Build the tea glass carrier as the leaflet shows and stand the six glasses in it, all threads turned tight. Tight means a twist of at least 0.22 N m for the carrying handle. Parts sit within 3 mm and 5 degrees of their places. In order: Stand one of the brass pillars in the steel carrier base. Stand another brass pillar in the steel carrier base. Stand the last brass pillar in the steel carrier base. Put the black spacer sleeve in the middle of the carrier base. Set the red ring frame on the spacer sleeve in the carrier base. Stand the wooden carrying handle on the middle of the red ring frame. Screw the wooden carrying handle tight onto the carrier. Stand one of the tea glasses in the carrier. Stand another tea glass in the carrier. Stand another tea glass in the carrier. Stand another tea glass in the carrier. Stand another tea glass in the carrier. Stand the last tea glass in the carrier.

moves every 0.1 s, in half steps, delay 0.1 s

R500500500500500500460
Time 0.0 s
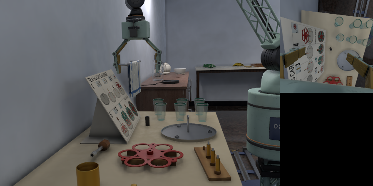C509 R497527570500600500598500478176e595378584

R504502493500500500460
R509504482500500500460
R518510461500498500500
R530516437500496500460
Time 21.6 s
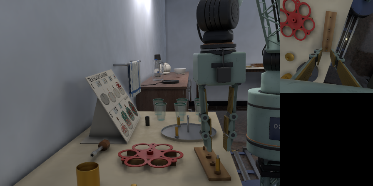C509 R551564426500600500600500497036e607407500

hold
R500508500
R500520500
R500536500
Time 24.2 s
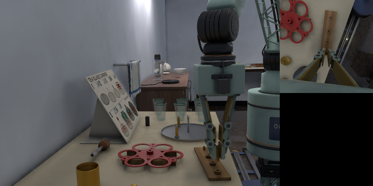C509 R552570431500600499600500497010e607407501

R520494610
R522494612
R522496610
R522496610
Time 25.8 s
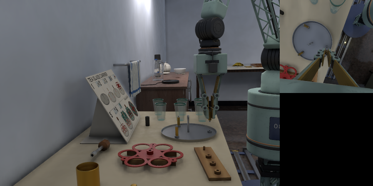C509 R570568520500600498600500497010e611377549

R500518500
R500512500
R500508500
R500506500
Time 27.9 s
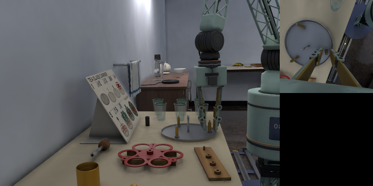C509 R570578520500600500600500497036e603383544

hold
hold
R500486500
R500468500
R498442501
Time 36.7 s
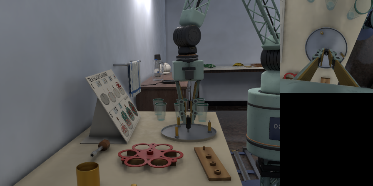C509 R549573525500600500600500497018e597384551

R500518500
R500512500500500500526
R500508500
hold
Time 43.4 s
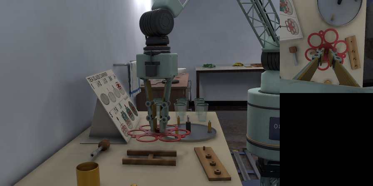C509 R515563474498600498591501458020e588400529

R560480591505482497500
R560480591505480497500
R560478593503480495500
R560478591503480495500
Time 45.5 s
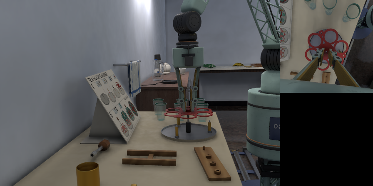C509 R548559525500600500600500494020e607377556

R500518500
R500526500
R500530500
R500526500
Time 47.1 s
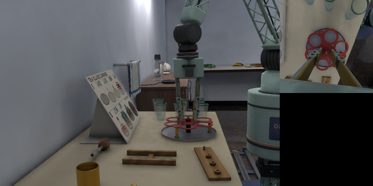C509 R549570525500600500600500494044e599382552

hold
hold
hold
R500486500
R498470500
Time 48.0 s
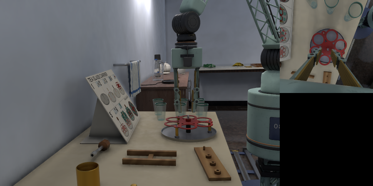C509 R546558523499600500600501494044e605377556

R409500443499506498500
R406508440498506501500
R403510441497506503500
R402510439497504503500
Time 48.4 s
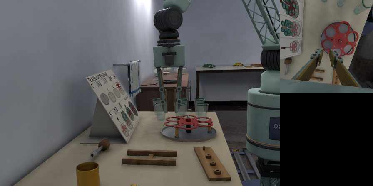C509 R527557511501600500599499490029e597384551

R404510439497504503500
R404512439497506503500
R402512439497506505500
R401512441497506505500
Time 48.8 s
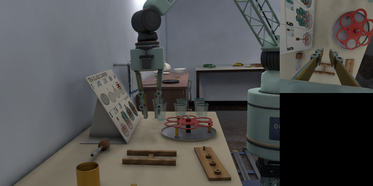C509 R506558498502600500599498486029e584396543

R403510441497506505500
R401512441495506505500
R402512439
R402514439497504505500
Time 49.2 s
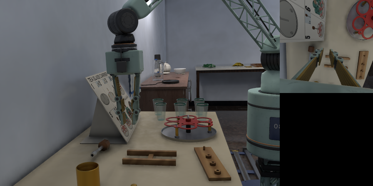C509 R485560485502600498598498482029e572410536

R404512439497506505500
R407514442497506505500
R426524457497504505500
R451534472
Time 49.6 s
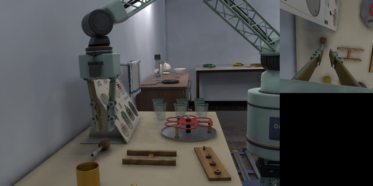C509 R464563472501600498598498478029e558433527

R475532486495502505500
R489528493
R498520500
R500514500
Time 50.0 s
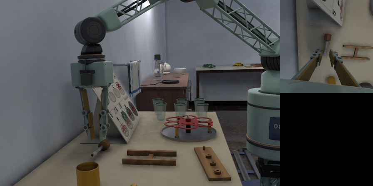C509 R461569470500600497597499477029e556438526

R500508500500500502500
R498506500
R500504500
hold
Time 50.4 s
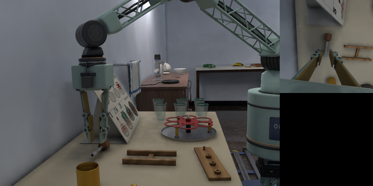C509 R461570470499600496597500477029e556438526

hold
hold
R498508501500502500500
R496518501500504500500
R496534501500504500500
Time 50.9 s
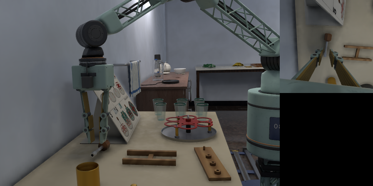C509 R461570470499600496597500477029e555438526

R498542500
R500542500500502500500
R500536500
R500524500
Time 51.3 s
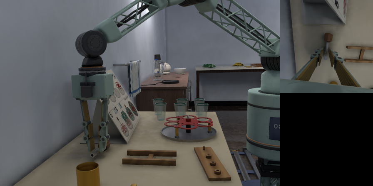C509 R460579470500600497597500475029e553443525

R500516500
R500508500
hold
hold
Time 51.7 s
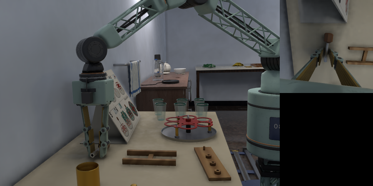C509 R460583470499600496597500474029e553445525

R500500500500500500471
R500500500
hold
hold
hold
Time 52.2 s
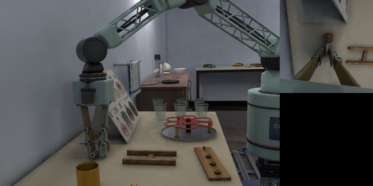C509 R460583470499600496597500474019e553445525

hold
hold
hold
R500488500
R499476498
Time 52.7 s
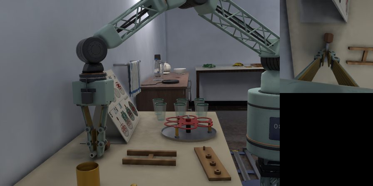C509 R460583470499600496597500474009e553445525

R497462487
R495460472500498500500
R491476444
R486498422502496500500
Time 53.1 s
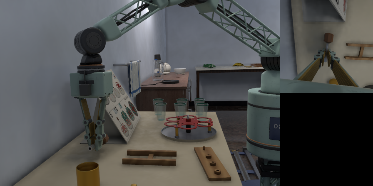C509 R459575466499600496597500475009e554443524

R486512424
R489512444500498502500
R494510466
R498512483
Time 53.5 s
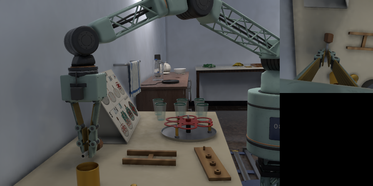C509 R457577451500600498597500477009e552458514

R497508495
R498508500
R500508500
hold
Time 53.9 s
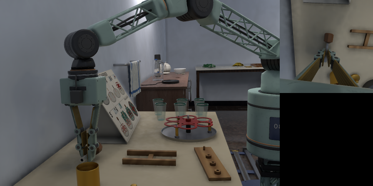C509 R456578450499600496597500477009e552458514

hold
R500500500
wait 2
R500508500
R500516500
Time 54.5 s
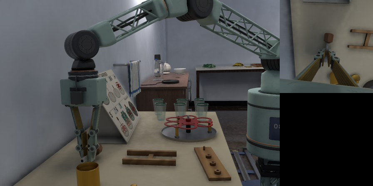C509 R456579450499600496597500477009e552459514

R500518500
R500514500500500500520
R500508500
hold
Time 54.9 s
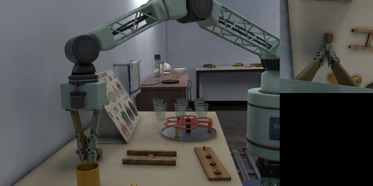C509 R456582450499600496597500477016e551460514

hold
hold
hold
hold
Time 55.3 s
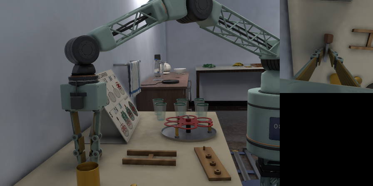C509 R456583450499600496597500477029e551461514

R500486500
R500470500
R501442504
R502426515500500500533
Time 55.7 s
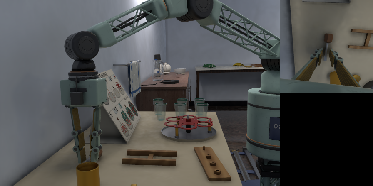C509 R457578450499600496597500477029e552459514

R511424546
R517444572
R516476570
R512504550
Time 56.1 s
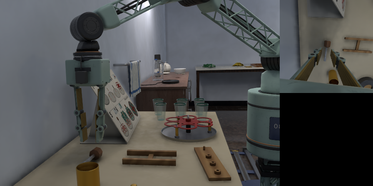C509 R459564461498600496597501477048e556443521

R508524527
R504522509
R502518500
R500514500
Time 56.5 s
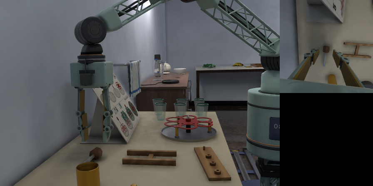C509 R460568466499600496597500477062e556439525

R500508500
R500504500
R500502500
hold
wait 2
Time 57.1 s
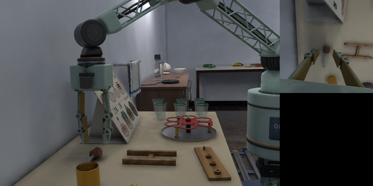C509 R460570466499600496597500477062e555440524

R500508498
R500518498
R499534498
R498544500
R499542498500502500500
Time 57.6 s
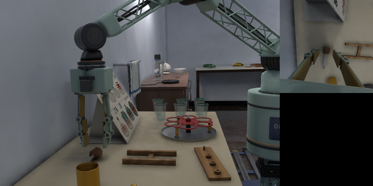C509 R460574466499600497597500477062e555442524

R500532498
R500524498
R500520500
hold
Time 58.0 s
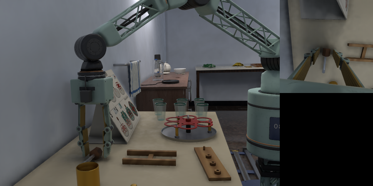C509 R460582466499600497597500476062e553447522

hold
hold
R500500500500500500460
R500500500500500500460
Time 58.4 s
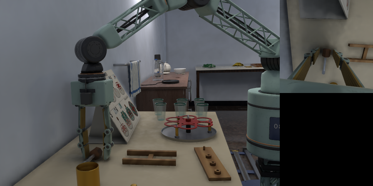C509 R460582466499600497597500476062e553447522

R500500500500500500460
R500500500500500500460
R500500500500500500462
hold
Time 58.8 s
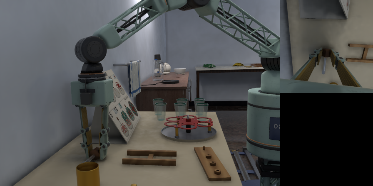C509 R460582466499600497597500476036e553447522

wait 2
R498488500
R500472500
R509450506504498501500
R521440513510496502500
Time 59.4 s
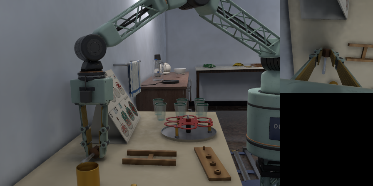C509 R460580466499600497597500476035e553445523

R539440524522492503500
R557452535532490504500
R564464540538488503500
R566470543538486503500
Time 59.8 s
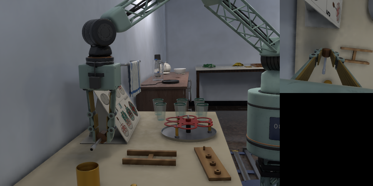C509 R468568471496600508598506482035e562434521

R566472543538488503500
R566470543540488504500
R566470541540488504500
R566472543540488504500
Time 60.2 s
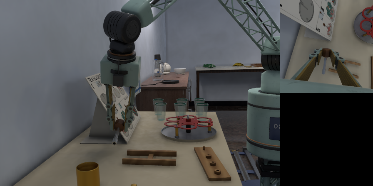C509 R482562480490594532599513494035e573425515

R568472543540488504500
R566472541538488503500
R566470541538490505500
R566472543538490505500
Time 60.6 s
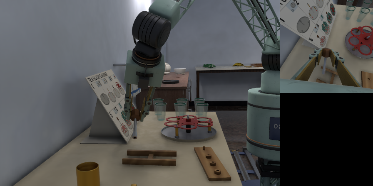C509 R496556489481582554598517508035e584419509

R566470541540490504500
R566470541540490504500
R566472541538490503500
R566472541538490505500
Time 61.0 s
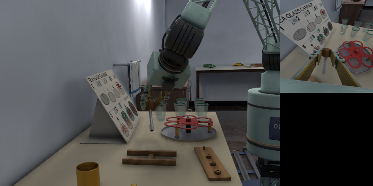C509 R510549498472565571596518522035e594415503

R566472541538490505500
R566472541538490505500
R566470541538490505500
R566470541538490505500
